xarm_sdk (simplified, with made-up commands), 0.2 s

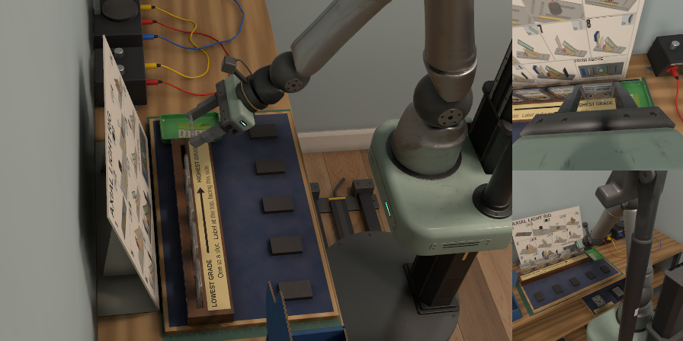R 539 1 953, 79 0 -61, 0 -100 0, 62. Camera 642 1015 2043, -15 -63 -76, -99 14 7
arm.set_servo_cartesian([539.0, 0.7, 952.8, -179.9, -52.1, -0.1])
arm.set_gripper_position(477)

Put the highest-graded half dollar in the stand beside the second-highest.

arm.set_servo_cartesian([551.2, -0.3, 944.4, -180.1, -58.4, 0.0])
arm.set_gripper_position(400)
